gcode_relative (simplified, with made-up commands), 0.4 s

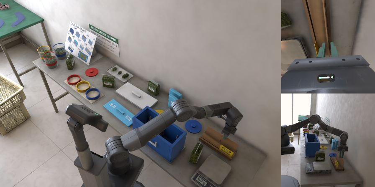R 547 -557 909, 0 0 -100, 96 -29 0, 16. Base. Camera -535 -455 2261, 63 31 -71, 44 -90 0

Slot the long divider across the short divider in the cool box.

G91 G1 X-0.5 Y0.2 Z4.0 A0.0 B0.0 C0.0 S0.5
